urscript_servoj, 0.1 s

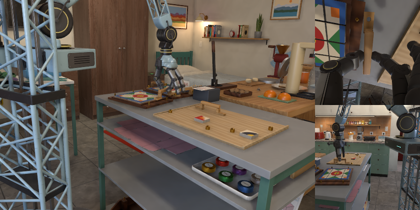R joints 25 37 -2 120 4 22 63, 555 -247 102, 0 0 -100, -6 -100 0, 12, tips 0 -18 176, 30 94 176, 0 17 178, -30 98 175. Torso joints 657. Camera -655 -899 373, 84 48 -26, 50 -86 3
servoj([0.4281, 0.6492, -0.0411, 2.1012, 0.0662, 0.3867, 1.1053])
rq_move(235)
set_thumb([0.000, -0.018, 0.176])
set_index([0.030, 0.094, 0.176])
set_middle([0.000, 0.017, 0.178])
set_ring([-0.030, 0.098, 0.175])
set_torso([0.657])

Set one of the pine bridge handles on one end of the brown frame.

servoj([0.3503, 0.6463, -0.0712, 2.1354, 0.1190, 0.3580, 1.2137])
rq_move(255)
set_thumb([0.000, -0.005, 0.171])
set_middle([0.000, -0.005, 0.169])
